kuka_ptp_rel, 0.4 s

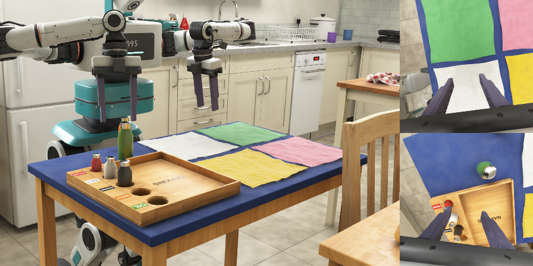R joints 101 55 -85 110 -91 99 -102, 467 -271 164, 20 -9 -98, 40 92 -1, 72. L joints 103 34 -90 114 101 -102 -12, 383 153 134, 0 17 -98, 100 -2 0, 64. Torso joints 240. Base. Camera 1566 -1006 480, -70 67 -26, 68 73 3

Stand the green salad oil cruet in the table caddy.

R: PTP_REL {A1 2.58, A2 -4.82, A3 -1.82, A4 19.69, A5 -5.25, A6 1.61, A7 23.68}
L: PTP_REL {A1 -0.05, A2 -0.01, A3 -0.05, A4 0.00, A5 -0.07, A6 0.05, A7 0.00}
